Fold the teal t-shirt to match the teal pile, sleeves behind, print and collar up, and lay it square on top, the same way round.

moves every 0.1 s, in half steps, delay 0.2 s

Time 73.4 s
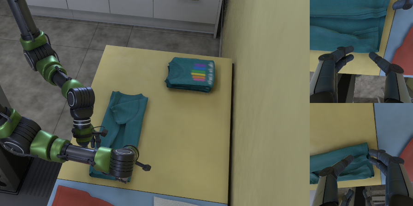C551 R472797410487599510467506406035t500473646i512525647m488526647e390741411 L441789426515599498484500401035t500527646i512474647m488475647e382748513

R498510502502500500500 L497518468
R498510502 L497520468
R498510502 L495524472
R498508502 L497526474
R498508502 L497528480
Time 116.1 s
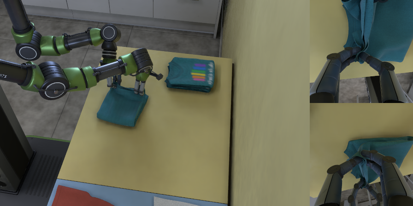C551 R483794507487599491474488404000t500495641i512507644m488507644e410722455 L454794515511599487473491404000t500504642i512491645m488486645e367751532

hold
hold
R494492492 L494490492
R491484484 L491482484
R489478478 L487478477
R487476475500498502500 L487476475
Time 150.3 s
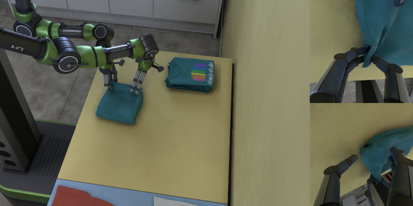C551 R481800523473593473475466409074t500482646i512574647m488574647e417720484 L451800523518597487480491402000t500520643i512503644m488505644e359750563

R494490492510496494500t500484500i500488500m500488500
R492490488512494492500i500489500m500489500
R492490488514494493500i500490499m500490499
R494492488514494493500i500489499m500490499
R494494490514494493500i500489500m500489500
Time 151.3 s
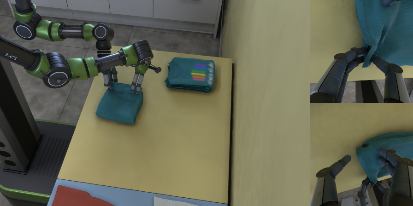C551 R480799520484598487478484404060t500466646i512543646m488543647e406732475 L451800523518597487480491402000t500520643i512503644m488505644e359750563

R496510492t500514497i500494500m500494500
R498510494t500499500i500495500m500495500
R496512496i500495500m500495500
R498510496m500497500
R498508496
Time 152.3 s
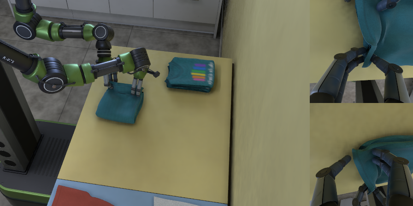C551 R479802518487599491480489403050t500466646i512534647m488534647e404735472 L451800523518597487480491402000t500520643i512503644m488505644e359750563

R496500488
R497500486
R497500486
hold
R496498494
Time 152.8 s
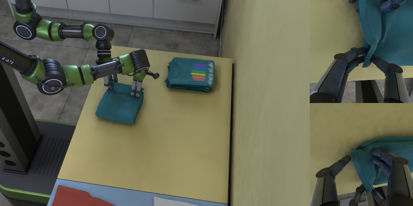C551 R479803515487599491480489403050t500466646i512533647m488533647e403735471 L451800523518597487480491402000t500520643i512503644m488505644e359750563

hold
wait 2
R498502498
R498504498
R498504500
R498504500
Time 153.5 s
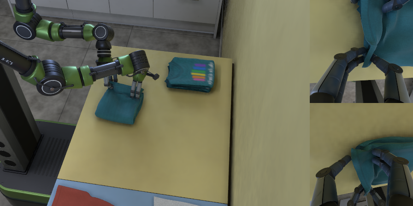C551 R479803515487599491480489403050t500466646i512533647m488533647e403736471 L451800523518597487480491402000t500520643i512503644m488505644e359750563

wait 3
R498502498
R496504498
R496506498
R496506498
R496508498i500500501
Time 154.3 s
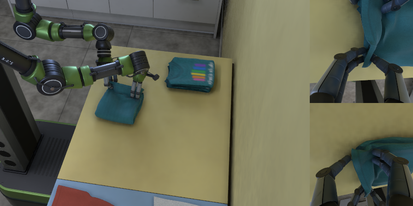C551 R479804515487599491480489403049t500466646i512533646m488533647e403736471 L450800523518597487480491402000t500520643i512503644m488505644e359750563

Rt500499500
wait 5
Rt500498500
hold
hold
Rt500515500
Rt500516500
hold
hold
Rt500503500
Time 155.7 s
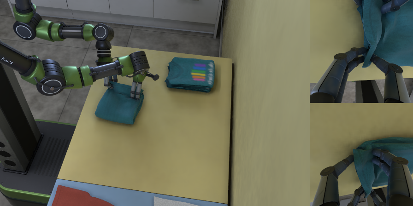C551 R479804515487599491480488403035t500480645i512533647m488533646e403735471 L450800523518597487480491402000t500520643i512503644m488505644e359750563

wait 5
R496506498500500500500
R496508498498500500500
R496508498496500502500
hold
hold
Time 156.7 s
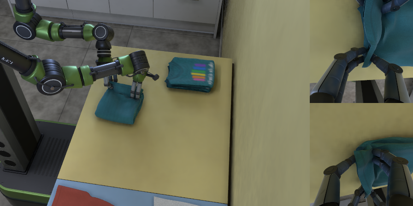C551 R479804515487599489480487403032t500483645i512533647m488533646e403735471 L450800523518597487480491402000t500520643i512503644m488505644e359750563

R496506498
hold
R496508498
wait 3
Rt500483500
Rt500478502
Rt500474503
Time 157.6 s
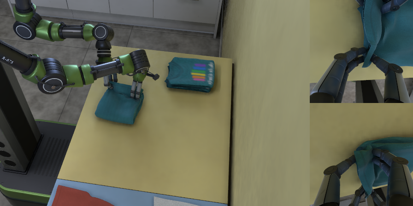C551 R479804515486598488480485403032t500483645i512533647m488533646e404735472 L450800523518597487480491402000t500520643i512503644m488505644e359750563

Rt500473502
Rt500472501
Rt500472499
Rt500472498
Rt500472496
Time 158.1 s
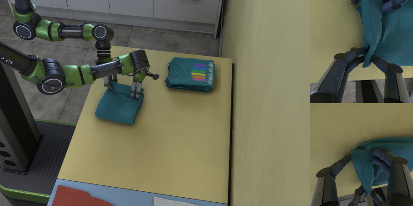C551 R479803514487599489480487403052t500463646i512532647m488533646e403735471 L450800523518597487480491402000t500520643i512503644m488505644e359750563

Rt500473495
Rt500480495
Rt500496498
Rt500507501
Rt500507501
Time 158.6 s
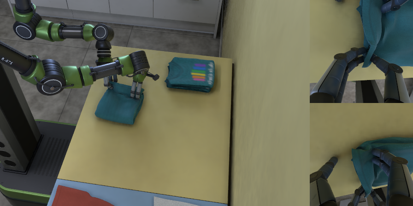C551 R479804515487599490480487403086t500430642i512533647m488533646e403735471 L450800523518597487480491402000t500520643i512503644m488505644e359750563

Rt500505501
R498498498500500500500t500504501
R498496498
R496492496t500502500
R496488496
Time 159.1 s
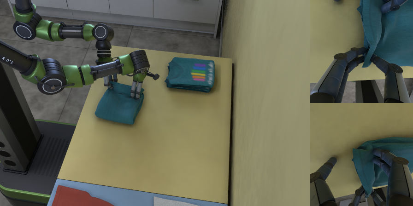C551 R479804515487599489480487403084t500433641i512534647m488534647e403735471 L450800523518597487480491402000t500520643i512503644m488505644e359750563

R496482498
R496480494
R494480490
R493482482502500502500
R493486478
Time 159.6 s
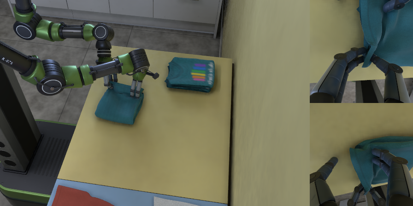C551 R478801514487599489480487403081t500435642i512533647m488533647e402736471 L451800523518597487480491402000t500520643i512503644m488505644e359750563

R493488476
R493492476502500500500
R495496480
hold
hold
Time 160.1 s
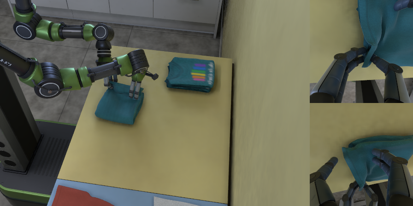C551 R477799510486599490480488403081t500435642i512533647m488533647e401737469 L451800523518597487480491402000t500520643i512503644m488505644e359750563

hold
hold
Rt500500501i500500499
Rt500506503i500488500m500490501
Rt500509504i500491502m500492503
Rt500508503i500491502m500491502
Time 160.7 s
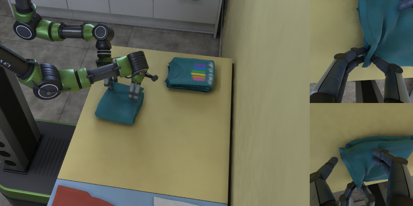C551 R477799509486599491480488403078t500436643i512531647m488532647e400738468 L451800523518597487480491402000t500520643i512503644m488505644e359750563

Rt500505501i500489500m500489500
Ri500487499m500487499
Ri500487498m500487498
Rm500489498
Ri500495499
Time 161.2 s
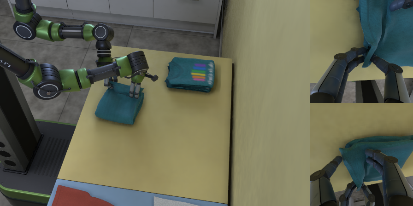C551 R477799509486599491480488403054t500444645i512515648m488517648e400738468 L451800523518597487480491402000t500520643i512503644m488505644e359750563

hold
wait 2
R498500500
R498502500
R498506500
R500508500
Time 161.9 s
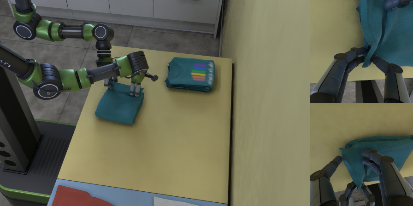C551 R477799509486599491480488403046t500445645i512508647m488508647e400738468 L451800523518597487480491402000t500520643i512503644m488505644e359750563

R500510500502500498500
R500512500
R498512500
R498512500
R498510500
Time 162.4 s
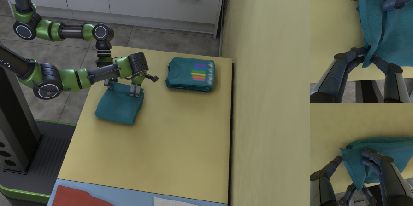C551 R477801509486599491480489403046t500445645i512508647m488508647e400738468 L451800523518597487480491402000t500520643i512503644m488505644e359750563

hold
hold
hold
R498502500
R498504500
R498506500
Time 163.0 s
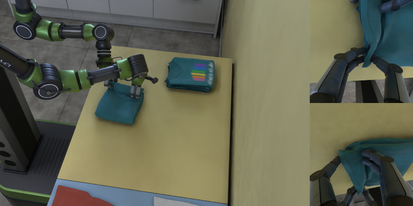C551 R477803509487599492480489403046t500445645i512508647m488508647e400738468 L450800523518597487480491402000t500520643i512503644m488505644e359750563

R498508498
R496508498
R496508498502500500500
hold
hold
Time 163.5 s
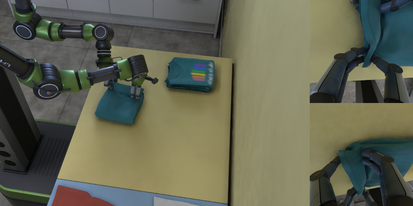C551 R477803509487599492479489403046t500445645i512508646m488507646e400738468 L450800523518597487480491402000t500520643i512503644m488505644e359750563

hold
R498506500500500500500
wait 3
R496508500498500500500
hold
R498508500496500502500
R498508500496500502500
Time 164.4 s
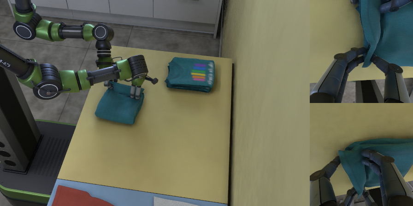C551 R477803509487599492479489403046t500445645i512508646m488507646e400738468 L450800523518597487480491402000t500520643i512503644m488505644e359750563

R498508500496500502500
Rt500500501
hold
R496508498
R496508498t500499501
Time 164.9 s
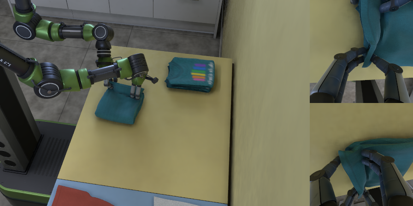C551 R478803509487599490480487403045t500445646i512508646m488507646e401737469 L450800523518597487480491402000t500520643i512503644m488505644e359750563

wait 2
R496508498t500498499
hold
Rt500498498
Rt500498498
hold
Rt500519499
Rt500520500
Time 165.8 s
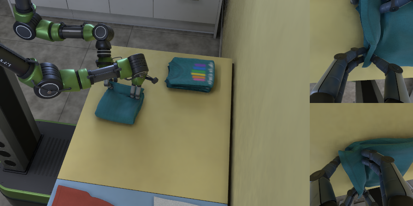C551 R478803509486598489479487403046t500444645i512508646m488507646e401737469 L450800523518597487480491402000t500520643i512503644m488505644e359750563

hold
hold
hold
hold
Rt500501500
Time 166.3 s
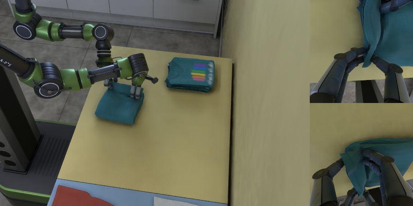C551 R477803509486598489479486403027t500463644i512508646m488507646e401737469 L450800523518597487480491402000t500520643i512503644m488505644e359750563

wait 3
R498506500498500500500
R498508500494500502500
R498508500490500502500
R496510500488500502500
R496508500490500502500
hold
R496510498496500502500
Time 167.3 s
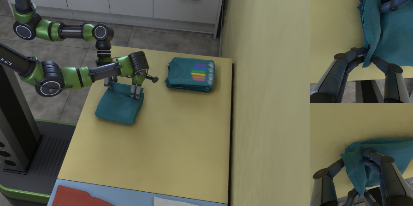C551 R478803509486598484479481404027t500464644i512508646m488507646e402736470 L450800523518597487480491402000t500520643i512503644m488505644e359750563

hold
R496508496
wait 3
Rt500503500
Rt500510502
hold
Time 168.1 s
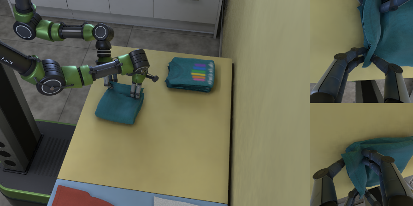C551 R478803510485597482480479404027t500464644i512509647m488508646e403736471 L450800523518597487480491402000t500520643i512503644m488505644e359750563

Rt500507501
Rt500504500
hold
hold
hold
hold
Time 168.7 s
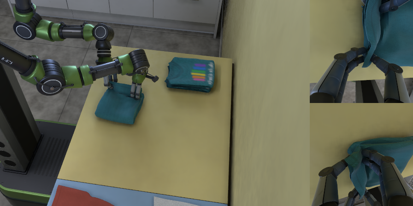C551 R478803510485597481480479404017t500474645i512509647m488508646e403735471 L450800523518597487480491402000t500520643i512503644m488505644e359750563

hold
R496508498496500502500
R496510498492500502500
R496510498492500502500
R496510496492500502500
R496508496
hold
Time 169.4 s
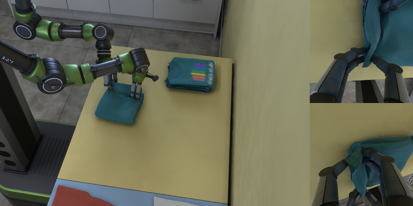C551 R478803510485596478480475405016t500475645i512509647m488508646e403735472 L450800523518597487480491402000t500520643i512503644m488505644e359750563

hold
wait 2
Rt500513500
hold
hold
Rt500505500
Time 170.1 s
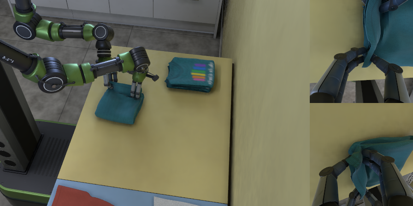C551 R478803510485596477480474406013t500478645i512509647m488508646e404734473 L450800523518597487480491402000t500520643i512503644m488505644e359750563

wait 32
Rt500501500i500499500m500497500
Rm500495500
R496508496
Rm500494500
Rt500504498i500497499m500496498
Rt500514494i500490496m500489495
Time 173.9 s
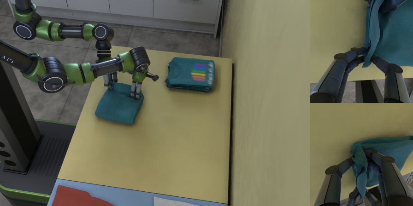C551 R478803510484596476480473406006t500485646i512510647m488506648e404734473 L450800523518597487480491402000t500520643i512503644m488505644e359750563

R496506496t500523489i500483492m500482490
Rt500526486i500480490m500479489
R496506498
R496508498
hold
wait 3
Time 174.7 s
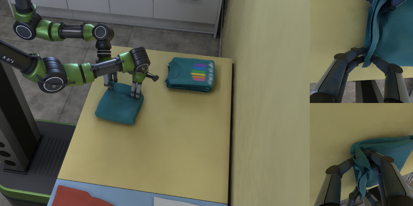C551 R478804510484596476480473406000t500489644i512507645m488505646e404734473 L450800523518597487480491402000t500520643i512503644m488505644e359750563

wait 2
R496502496502500500500 L498494498
R496494496504500500500 L498488498
R496484496506500500500 L496480494
R496474496508500498500 L496474492
R496464494510500498500 L496466490
R496458494512500498500 L496462490
R498458494512500498500 L496462490
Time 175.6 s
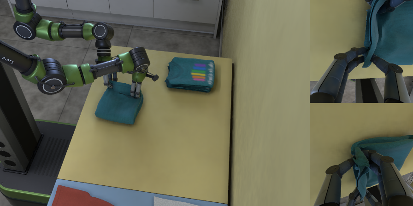C551 R477802509484596479480476405000t500489644i512506645m488505646e403735472 L450798522518597487480491402000t500520643i512503644m488505644e359750564

R498460496510500498500 L496464490
R498466498508500498500 L496472492
R498476498506500498500 L498478494
R498486498
hold
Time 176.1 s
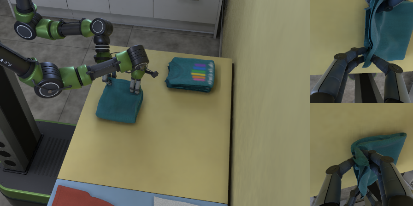C551 R477794509486598486480484403000t500489644i512506645m488505646e401737469 L450790520518597487480491402000t500520643i512503644m488505644e360750564

hold
hold
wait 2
R498484494504500500500 L496486490502502500500
R499470486508500500500 L495474482504502498500
R497460480510498498500 L495462476506502496500
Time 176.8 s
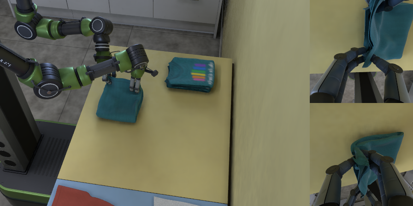C551 R477792509486598488480485403000t500489644i512506645m488505646e400738468 L450789520518597487480491402000t500520643i512503644m488505644e360750564

R497458476512498498500 L495458472506500494500
R497456472512498498500 L497454470506500494500
R499454470514498499500 L499452468508500492500
R501454468514498499500 L499450466510502492500
R501454464516498499500 L501450464510502490500
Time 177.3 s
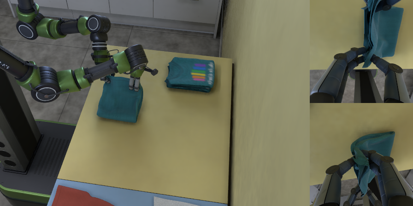C551 R477784504487599495481493402000t500489644i512506645m488504646e399739465 L450781515521597491479496402000t500520643i512503644m488505644e362750564

R503454462516498497500 L502450460512504490500
R504454458516498497500 L504452460512504490500
R508454456516502497500 L508452458512508488500
R512458452516506497500 L512454460513510486500
R516462451516512497500 L517458463513516484500
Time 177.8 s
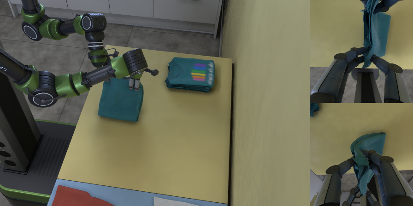C551 R478775497489599507482505402000t500489644i512505645m488504646e398740461 L451771507527596499477506403000t500520643i512503645m488505644e369751563

R518466449516514497500 L523462465513518484500
R520468449514518495500 L527466467515522485500
R522470449514520495500 L531468467515524487500
R522474447514522493500 L535472467515526487500
R524478447514524493500 L537476469516528489500
